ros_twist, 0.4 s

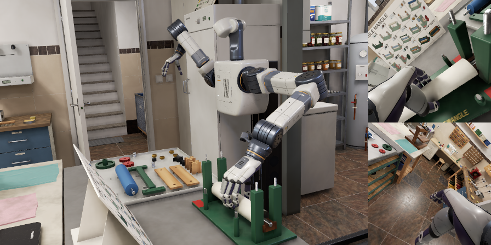R 194 -595 380, 0 0 -100, 100 0 0, 96, tips 15 -12 123, 21 106 124, 4 106 125, -13 107 122, -28 104 102. L 459 683 61, 0 1 -100, -100 -2 0, 45, tips 16 -16 124, 21 -76 125, 4 -76 126, -12 -76 122, -27 -72 109. Base. Camera 914 1488 501, -34 -92 -20, -93 36 -6

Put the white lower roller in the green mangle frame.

right_twist: {linear: {x: 0.000, y: 0.000, z: 0.000}, angular: {x: 0.00, y: 0.00, z: 0.00}}
right_gripper: {position: 0.096}
right_thumb: {thumb_x: 0.000, thumb_y: 0.000, thumb_z: 0.000}
right_index: {index_x: 0.000, index_y: 0.000, index_z: 0.000}
right_middle: {middle_x: 0.000, middle_y: 0.000, middle_z: 0.000}
right_ring: {ring_x: 0.000, ring_y: 0.000, ring_z: 0.000}
right_little: {little_x: 0.000, little_y: 0.000, little_z: 0.000}
left_twist: {linear: {x: 0.002, y: 0.001, z: 0.001}, angular: {x: 0.00, y: 0.00, z: 0.00}}
left_gripper: {position: 0.065}
left_thumb: {thumb_x: -0.002, thumb_y: 0.021, thumb_z: 0.000}
left_index: {index_x: 0.000, index_y: -0.022, index_z: 0.000}
left_middle: {middle_x: 0.000, middle_y: -0.019, middle_z: 0.000}
left_ring: {ring_x: 0.000, ring_y: -0.020, ring_z: 0.000}
left_little: {little_x: 0.000, little_y: -0.033, little_z: 0.000}
cmd_vel: {linear: {x: 0.000, y: 0.000}, angular: {z: 0.000}}
